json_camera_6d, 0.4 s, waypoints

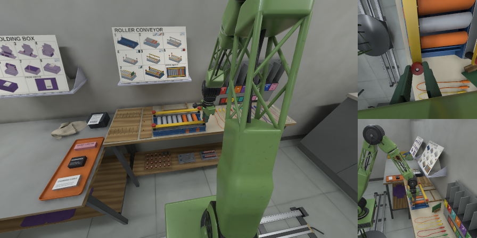R 178 11 816, 1 75 66, -28 -63 72, 25. Base. Camera 627, 0 -75 -66
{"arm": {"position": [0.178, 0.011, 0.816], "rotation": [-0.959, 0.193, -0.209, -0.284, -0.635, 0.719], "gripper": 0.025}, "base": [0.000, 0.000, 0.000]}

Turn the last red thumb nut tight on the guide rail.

{"arm": {"position": [0.176, 0.013, 0.816], "rotation": [-0.925, -0.251, 0.284, 0.379, -0.619, 0.688], "gripper": 0.016}, "base": [0.000, 0.000, 0.000]}
